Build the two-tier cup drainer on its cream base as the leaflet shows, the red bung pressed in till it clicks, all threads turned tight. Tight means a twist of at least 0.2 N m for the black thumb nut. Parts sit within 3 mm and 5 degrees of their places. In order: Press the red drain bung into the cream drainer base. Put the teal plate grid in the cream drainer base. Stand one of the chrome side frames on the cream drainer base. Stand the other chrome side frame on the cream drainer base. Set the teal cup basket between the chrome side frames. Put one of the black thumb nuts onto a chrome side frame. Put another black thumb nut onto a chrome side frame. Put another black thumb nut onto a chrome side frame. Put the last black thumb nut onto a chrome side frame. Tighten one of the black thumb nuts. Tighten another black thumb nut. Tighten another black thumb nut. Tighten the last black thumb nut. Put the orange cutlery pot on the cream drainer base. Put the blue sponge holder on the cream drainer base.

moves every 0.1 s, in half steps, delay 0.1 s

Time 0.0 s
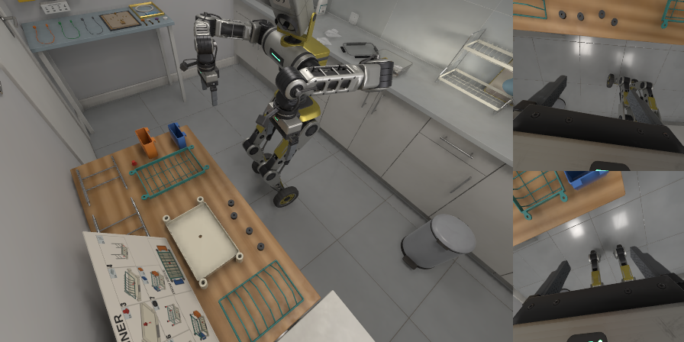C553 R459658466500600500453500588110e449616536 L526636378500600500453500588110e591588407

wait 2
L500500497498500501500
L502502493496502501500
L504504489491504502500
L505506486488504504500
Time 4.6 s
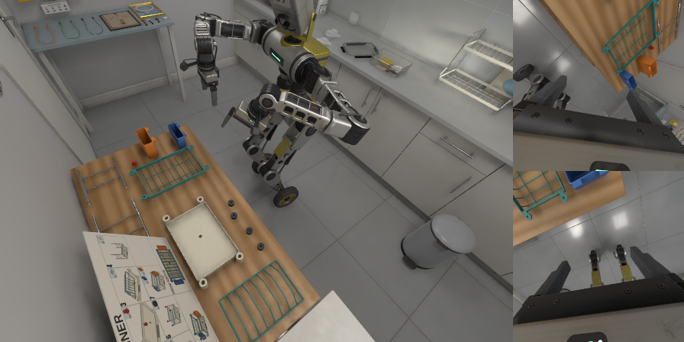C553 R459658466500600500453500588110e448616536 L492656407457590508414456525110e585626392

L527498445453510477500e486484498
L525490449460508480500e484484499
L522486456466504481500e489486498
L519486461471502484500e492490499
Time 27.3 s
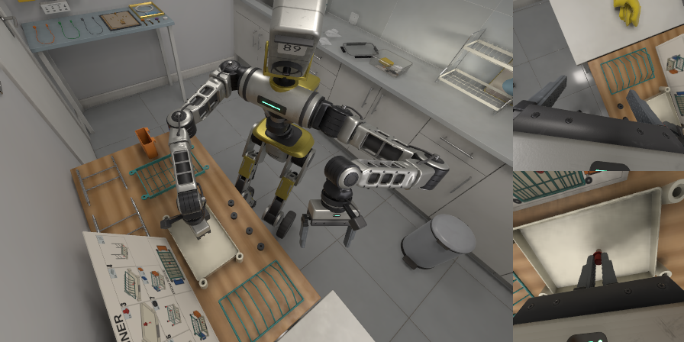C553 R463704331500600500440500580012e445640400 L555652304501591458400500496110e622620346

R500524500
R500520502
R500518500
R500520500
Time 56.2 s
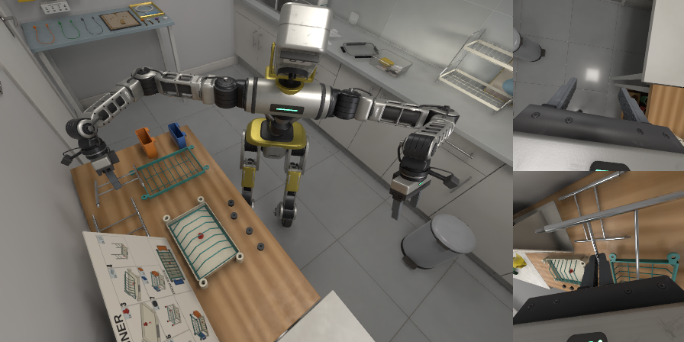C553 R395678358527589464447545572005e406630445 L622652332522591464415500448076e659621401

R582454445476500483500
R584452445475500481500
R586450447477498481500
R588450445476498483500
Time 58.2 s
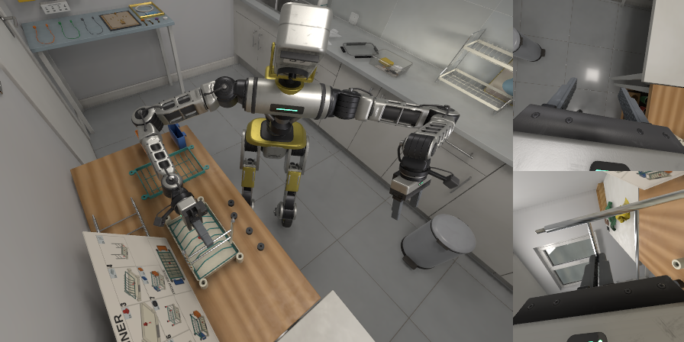C553 R481660304561507421495600505005e412648411 L622653332522591464415500448076e659621401

R524530483491502493500
R513518492
R506508497498500498500
hold
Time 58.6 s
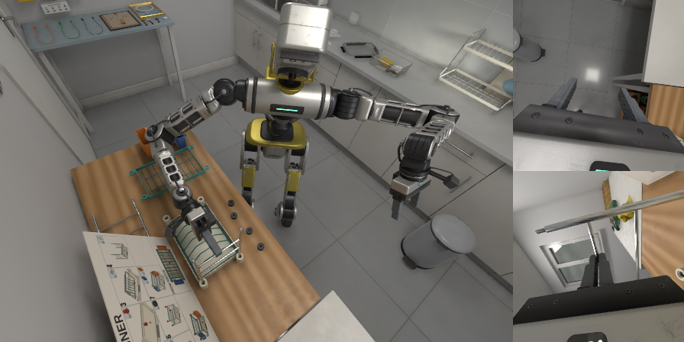C553 R485666301561500420500600500005e419664409 L622653332522591464415500448076e659621401

hold
hold
R502502502
R502508502
R502514500
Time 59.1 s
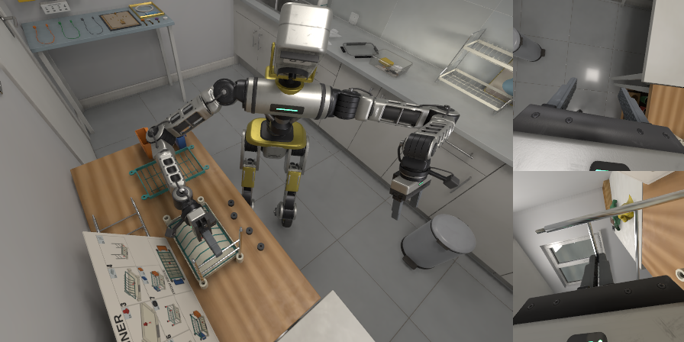C553 R486667301561500420500600500005e420665409 L622653332522591464415500448076e659621401

R504520500
R504524500
R502524500
R500526500
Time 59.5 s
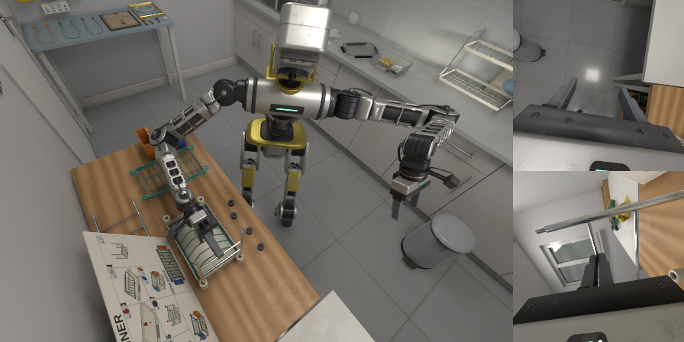C553 R486671301561500420500600500005e422669410 L622653332522591464415500448076e659621401

R502528502500498498500
R504532501
R502526502
R502518502
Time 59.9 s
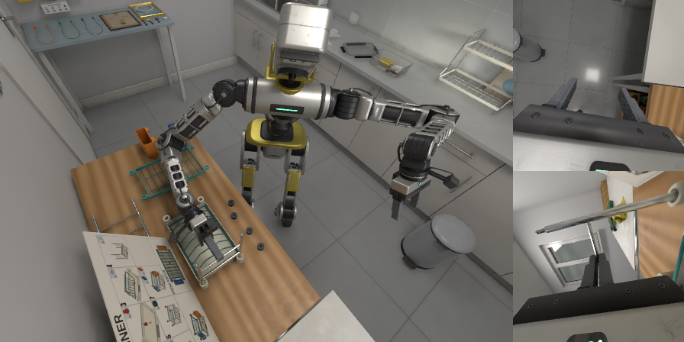C553 R486676300561499421500600499005e426676411 L622653332522591464415500448076e659621401

R502514502
hold
R502502502502500500500
hold
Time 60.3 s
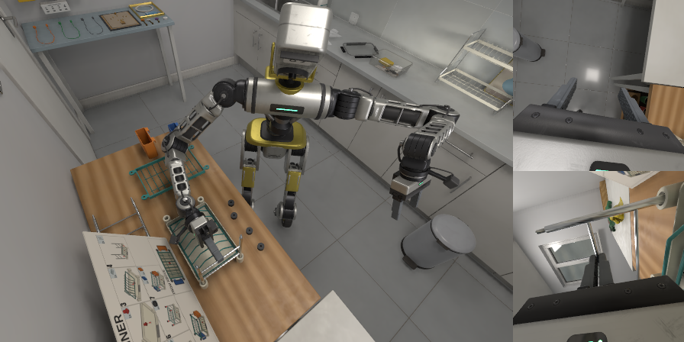C553 R486679300561499421500600499005e429680412 L622652332522591464415500448076e659621401

hold
R504502501502498500525
hold
hold
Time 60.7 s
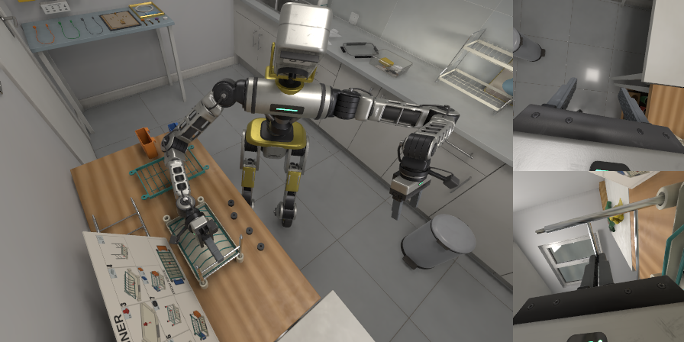C553 R486679300561499421500600499005e428679412 L622653332522591464415500448076e659621401

hold
R498498500
R495498507
R488498514e498506516
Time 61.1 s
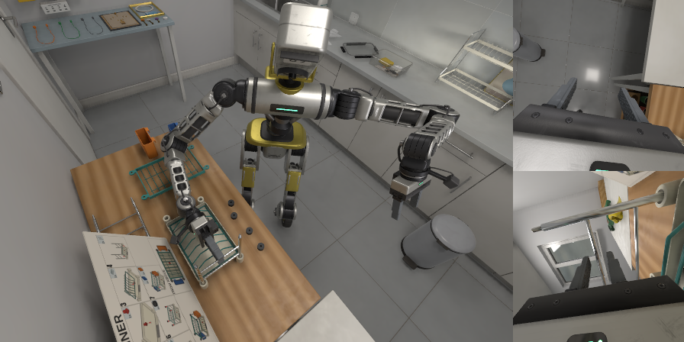C553 R486680301561500421500600500030e428679412 L622653332522591464415500448076e659621401

R476496521e491502527
R466494531504500503500e476488533
R450490535511500509500e454458536
R438488534520500514500e439430532
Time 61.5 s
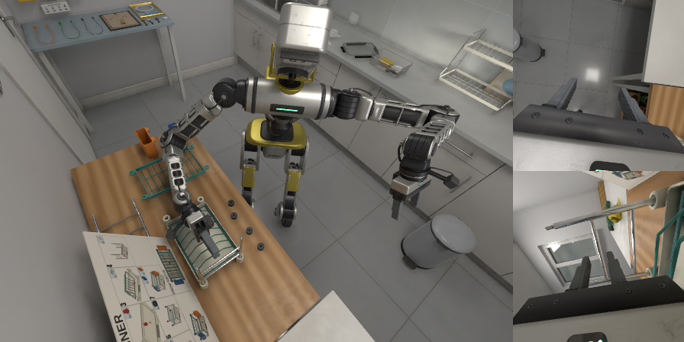C553 R481679305561502421499600501030e425678418 L622653332522591464415500448076e659621401

R425490532527500521500e433400525
R415494531533500524500
R407494530535500526500
R403496532538500528500
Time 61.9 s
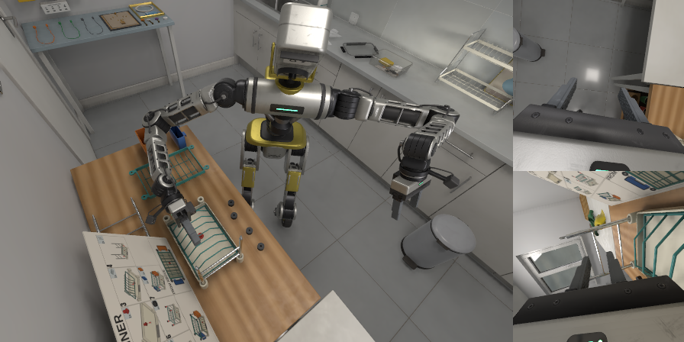C553 R463676314558530424483596524030e409652425 L622653332522591464415500448076e659621401

R399498533540500529500
R398498535540500531500
R394496538540500531500
R392498538542500531500
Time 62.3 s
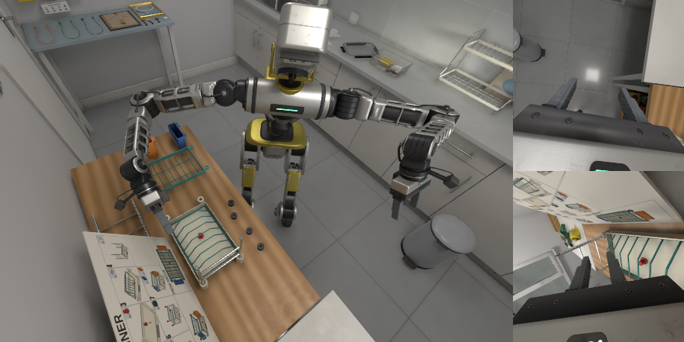C553 R443676320549559436465581547030e407642427 L622653332522591464415500448076e659621401

R392504538542500531500
R396514537540500531500
R400526537540500529500
R402536537538500529500
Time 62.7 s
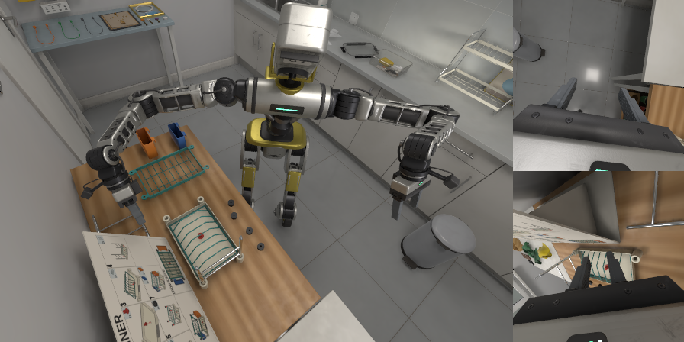C553 R419676329532585458450553569030e407641423 L622653332522591464415500448076e659621401

R406544534538500529500
R409544534536500528500e511502458
R421542528531498524500
R431536525527498521500
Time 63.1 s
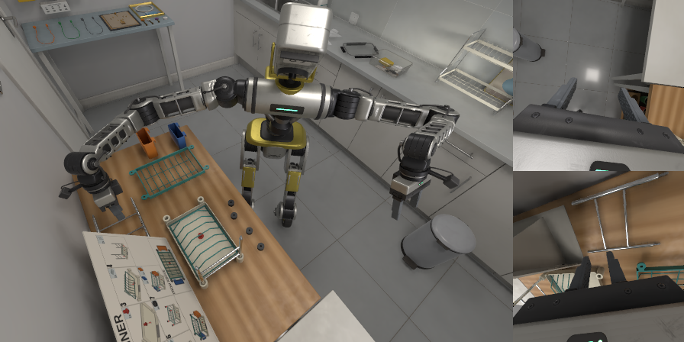C553 R395686338510599487443516580030e410642413 L622653332522591464415500448076e659621401

R452528516520500516500
R471516510511500511500
R486508504505498505500
hold
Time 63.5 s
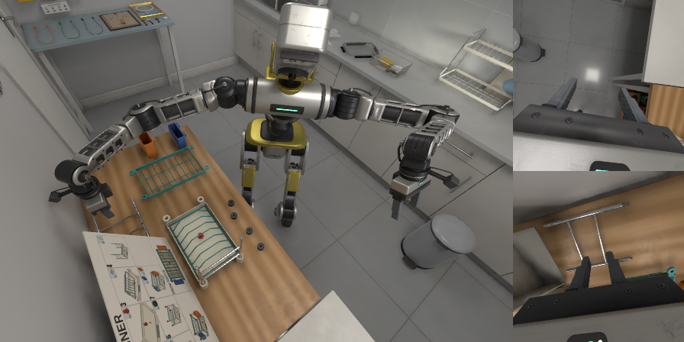C553 R386690342501600500442501582030e411642409 L622653332522591464415500448076e659621401

R502502498
hold
hold
hold
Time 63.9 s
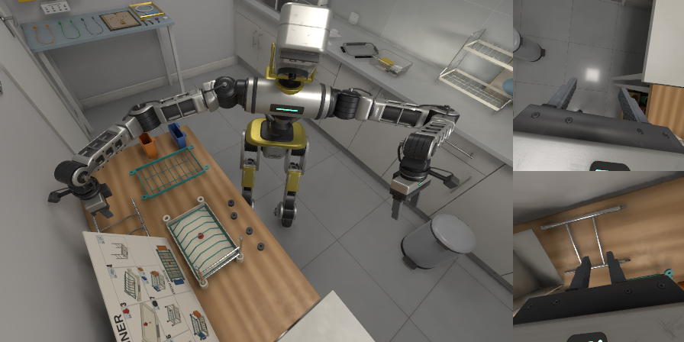C553 R386691342500600500442500581030e411642409 L622653332522591464415500448076e659621401

hold
R502502498
hold
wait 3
Re496484502
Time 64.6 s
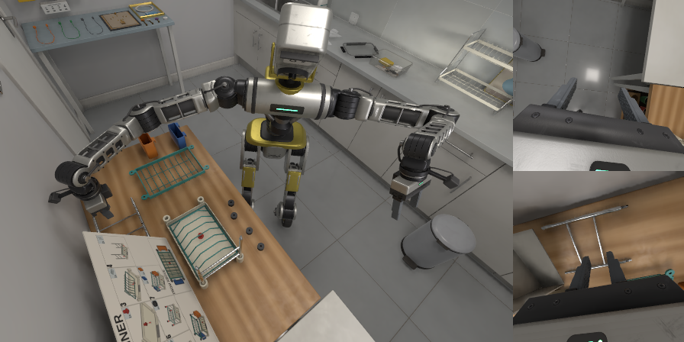C553 R386691341500600500442500581030e411643409 L622653332522591464415500448076e659621401

Re495474505
Re494474503
hold
Re499482504
